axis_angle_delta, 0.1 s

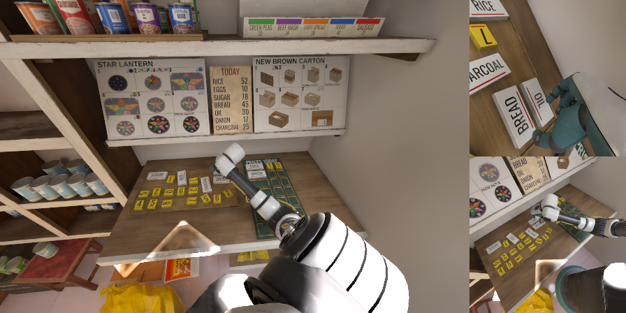R 503 -445 69, -1 -18 -98, 99 -15 2, 31, tips 15 15 124, 15 79 125, 6 43 74, -10 40 66, -22 40 59. Base. Head -45 40. Camera 51 -65 660, 54 -54 -65, -71 -71 0

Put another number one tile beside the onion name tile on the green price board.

position: 3.6 4.1 0.0; rotation: -0.33 0.00 0.94 10.6; gripper: 3.1; thumb: 0.0 0.0 0.0; index: 0.0 0.0 0.0; middle: 0.0 0.0 -0.1; ring: 0.0 0.0 0.0; little: 0.1 -0.1 0.1
base: 0.0 0.0 0.0
